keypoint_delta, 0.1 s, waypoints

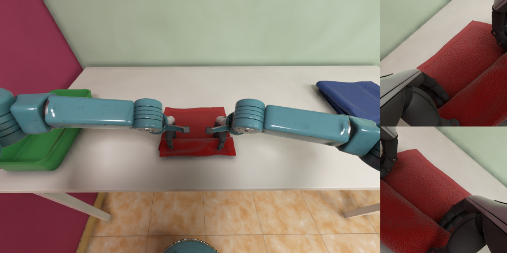R 104 464 320, -9 98 -15, 0 15 99, 42, tips 15 17 125, 21 73 125, 5 74 125. L -68 464 322, 8 99 -15, 0 -15 -99, 38, tips 15 -20 124, 21 -72 126, 4 -74 125. Base. Head 0 50. Camera 1291, 0 77 64, 100 0 0

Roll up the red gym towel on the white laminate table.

R500500501500500503500500494t500500500i501499500m500499500 L500500500500501504500499495t500501501i500499499m500501500 B500500500 E499500
